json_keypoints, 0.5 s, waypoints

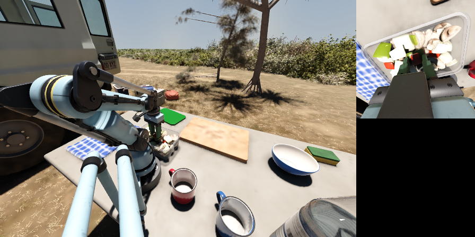R 94 157 90, 0 0 -100, 57 -82 0, 35. Camera 31 -356 489, 30 80 -52, 94 -35 0
{"arm": {"points": [93.9, 157.8, 210.2, 78.1, 180.0, 90.1, 109.5, 134.9, 90.2]}}

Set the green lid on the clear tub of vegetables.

{"arm": {"points": [128.1, 223.1, 245.8, 99.9, 261.9, 126.5, 162.9, 194.9, 125.3]}}
